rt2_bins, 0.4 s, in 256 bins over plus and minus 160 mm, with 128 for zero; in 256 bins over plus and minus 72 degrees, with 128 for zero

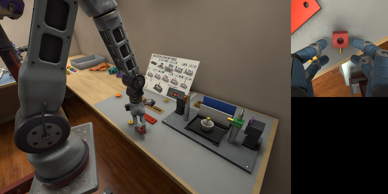R 627 100 815, 1 0 -100, -19 -98 0, 46, tips 18 -31 146, 18 31 147, -18 31 146, -18 -31 146. Base. Camera 489 -401 1291, 30 80 -52, 92 -38 -6

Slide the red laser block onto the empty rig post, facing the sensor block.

0 128 127 112 128 128 128 163 128 128 128 128 128 128 128 128 128 128 128 128 128 128 128
